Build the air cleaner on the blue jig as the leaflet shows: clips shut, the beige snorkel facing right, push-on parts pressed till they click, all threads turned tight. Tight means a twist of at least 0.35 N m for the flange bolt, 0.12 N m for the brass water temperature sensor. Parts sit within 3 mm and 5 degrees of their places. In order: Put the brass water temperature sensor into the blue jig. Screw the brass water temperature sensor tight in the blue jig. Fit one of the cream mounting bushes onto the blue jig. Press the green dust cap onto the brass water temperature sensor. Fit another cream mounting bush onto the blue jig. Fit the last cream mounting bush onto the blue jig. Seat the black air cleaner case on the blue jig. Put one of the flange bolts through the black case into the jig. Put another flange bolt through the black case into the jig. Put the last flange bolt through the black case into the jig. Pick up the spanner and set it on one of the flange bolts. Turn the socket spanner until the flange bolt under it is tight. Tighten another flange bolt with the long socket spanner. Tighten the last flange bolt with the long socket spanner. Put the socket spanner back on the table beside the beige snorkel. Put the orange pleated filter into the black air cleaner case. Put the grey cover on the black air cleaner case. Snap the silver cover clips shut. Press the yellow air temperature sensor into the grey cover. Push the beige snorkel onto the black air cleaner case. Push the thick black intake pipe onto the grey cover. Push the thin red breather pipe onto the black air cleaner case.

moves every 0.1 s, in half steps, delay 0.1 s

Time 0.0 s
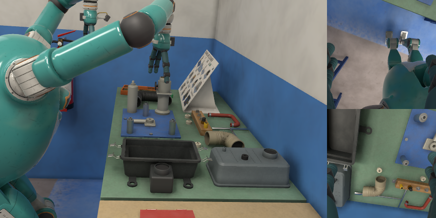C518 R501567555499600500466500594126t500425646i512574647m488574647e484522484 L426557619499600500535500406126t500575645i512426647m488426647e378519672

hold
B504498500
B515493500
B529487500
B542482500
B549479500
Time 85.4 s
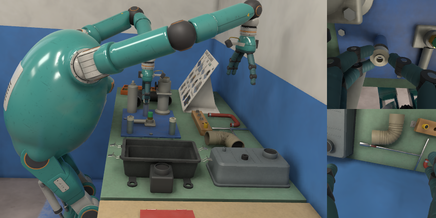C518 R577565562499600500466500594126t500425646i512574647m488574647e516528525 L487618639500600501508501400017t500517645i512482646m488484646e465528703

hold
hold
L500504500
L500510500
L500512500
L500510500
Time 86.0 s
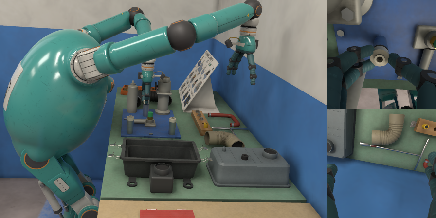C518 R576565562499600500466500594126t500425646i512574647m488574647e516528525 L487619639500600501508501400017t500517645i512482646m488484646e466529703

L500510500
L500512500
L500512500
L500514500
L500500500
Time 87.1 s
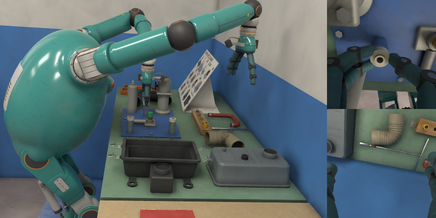C518 R576565562499600500466500594126t500425646i512574647m488574647e516528525 L487621639500600501508501400017t500517645i512483645m488484646e466530703

Lt500496498i500503499m500503499
Lt500501500i500499500m500499500
Lt500502500i500498500m500498500
Lt500503500i500497500m500497500
Lt500504500i500496500m500496500
Lt500506500i500493500m500493500
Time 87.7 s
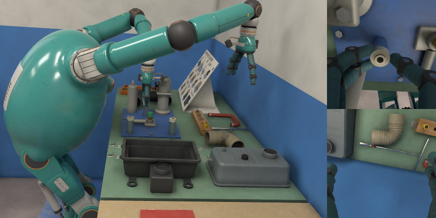C518 R576565562499600500466500594126t500425646i512574647m488574647e516528525 L487621639500600501508501400023t500521645i512480646m488481646e466530703

Li500495500m500495500
Li500498501
hold
hold
hold
L500452503
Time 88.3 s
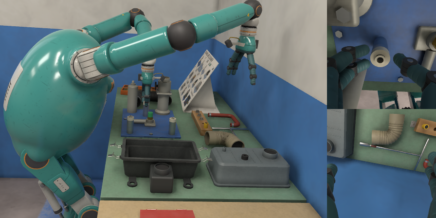C518 R577565562499600500466500594126t500425646i512574647m488574647e516528525 L487621639500600501508501400033t500526645i512475647m488476646e466530703

L500406508
L499382518e447442521
L499380527e444448521
L501378534e443456523
L500386544e444468524
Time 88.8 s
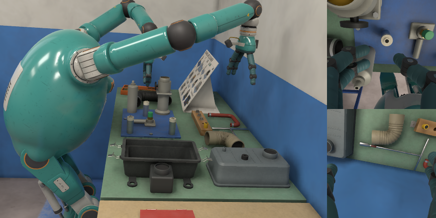C518 R576565562499600500466500594126t500425646i512574647m488574647e516528525 L487598643501600501509501400033t500526645i512475647m488476646e456519708

L498414572e435484540
L496444603
L498458619
L498462625
L499462620
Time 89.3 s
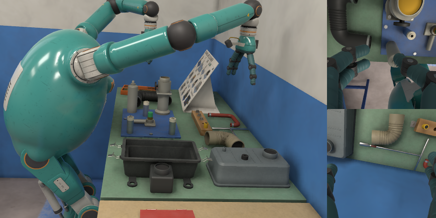C518 R576565562499600500466500594126t500425646i512574647m488574647e516528525 L487575668500600500509500400033t500526645i512475647m488476646e437517720

L498462619e439516530
L498464622e444514524
L498466613e459512517
L498478569
hold
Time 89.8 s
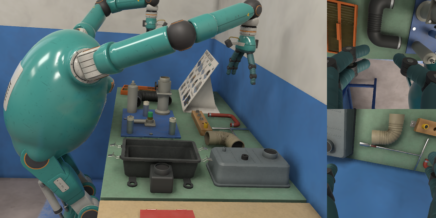C518 R576565562499600500466500594126t500425646i512574647m488574647e516528525 L486565700500600500509500400033t500526645i512475647m488476646e420522729

hold
hold
L500500500
hold
B500499500
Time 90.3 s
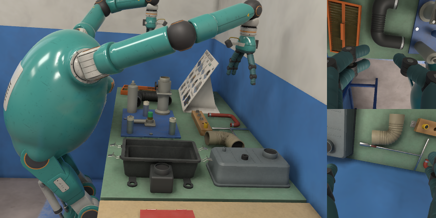C518 R576565562499600499466500594126t500425646i512574647m488574647e516528525 L486565700500600501509501400033t500526645i512475647m488476646e420523730

B498495500
L501500499 B497488500
B495482500
B494477500
B492473500
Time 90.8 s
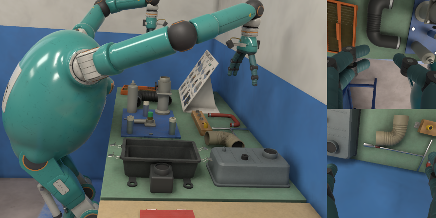C518 R577565556499600499466500594126t500425646i512574647m488574647e516528521 L487565695500600501509501400033t500526645i512475647m488476646e420523725

B491469500
B491467500
B490465499
B490465499
B490466500
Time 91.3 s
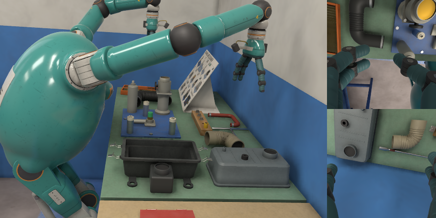C518 R578565537499600499466500594126t500425646i512574647m488574647e517528503 L488565676500600501508501400033t500526645i512475647m488476646e421523707

B491467500
B491469500
B492473500
B494478500
B496483500
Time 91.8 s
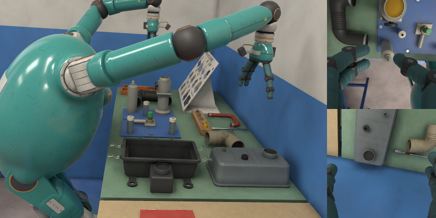C518 R580565521499600500466500594126t500425646i512574647m488574647e519528485 L489565660500600501508501400033t500526645i512475647m488476646e423523689

B497489500
B498495500
hold
B500499500
B500498500
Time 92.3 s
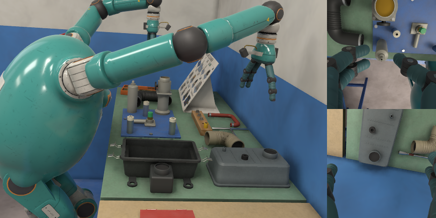C518 R580565516499600500466500594126t500425646i512574647m488574647e519528479 L490565654500600501508501400033t500526645i512475647m488476646e423523684

B499497500
B499496500
B499495500
B498494500
B498494500
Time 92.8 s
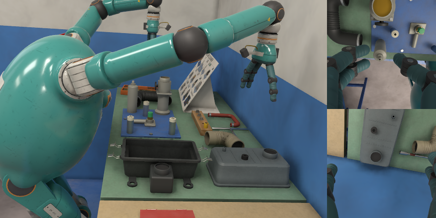C518 R580565514499600499466500594126t500425646i512574647m488574647e519528478 L490565653500600501508501400033t500526645i512475647m488476646e424523682

B498493500
B498493500
B498492500
B498491500
B497491500
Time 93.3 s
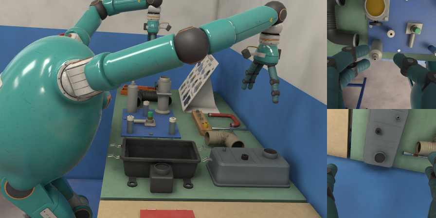C518 R580565510499600499466500594126t500425646i512574647m488574647e520528474 L490565649500600501508501400033t500526645i512475647m488476646e424523678

B497491500
B497490500
B497490500
B497490500
B497490500
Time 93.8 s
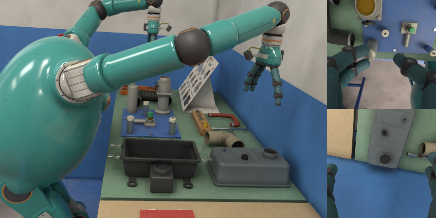C518 R581565504499600500466500594126t500425646i512574647m488574647e520528468 L491565643500600501508501400033t500526645i512475647m488476646e424523673

B497489500
B497489499
B497490499
B497490500
B498491501
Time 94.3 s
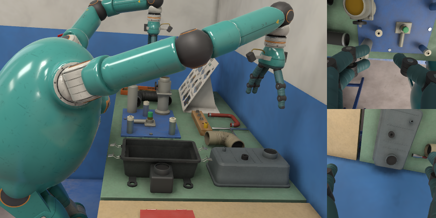C518 R581565498499600500466500594126t500425646i512574647m488574647e520528462 L491565637500600501508501400033t500526645i512475647m488476646e425523667

B498491500
B498491500
B497492500
B497492500
B498493500
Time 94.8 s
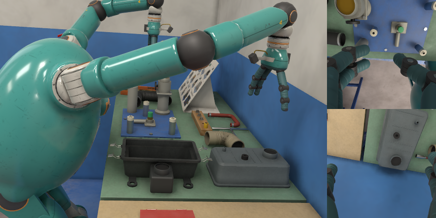C518 R582565494499600500466500594126t500425646i512574647m488574647e521528457 L492565632500600501508501400033t500526645i512475647m488476646e425523662

B499494500
B499494500
B499495500
B499496500
B499497500
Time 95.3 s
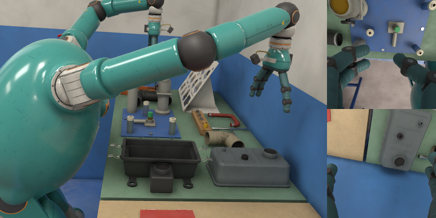C518 R582565490499600500466500594126t500425646i512574647m488574647e521528454 L492565629500600501508501400033t500526645i512475647m488476646e425523658

B499498500
hold
hold
hold
hold
hold
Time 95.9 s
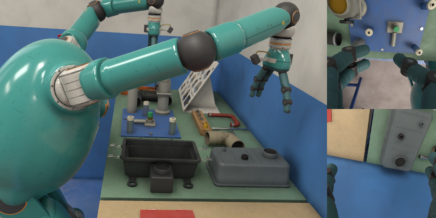C518 R582565489499600499466500594126t500425646i512574647m488574647e521528453 L492565628500600501508501400033t500526645i512475647m488476646e425523657

hold
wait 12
L507514449t500505500i500495500m500494500
L511528398t500513500i500486500m500486500
L515534376t500521500i500479500m500479500e561478470
L513532378t500525500i500474500m500474500e565476463
